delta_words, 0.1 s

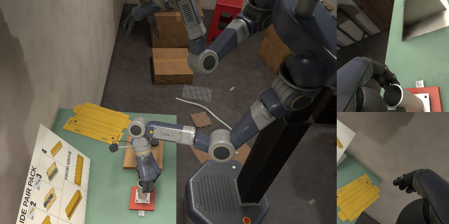R -53 654 957, 0 100 0, -100 0 -6, 96, tips 15 -12 123, 21 106 124, 4 106 125, -13 107 122, -28 104 102. L -23 1048 554, -4 100 -2, -42 1 91, 30, tips 15 -23 124, 24 -69 125, 6 -67 125, -10 -43 56, -22 -41 51. Base. Camera 1173, 5 75 66, 100 -7 0

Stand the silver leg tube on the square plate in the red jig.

R right 0 L right 2 down 3 away 1 tipaway 0 close 15t500487497i498509498m500505499r500501500l500500500
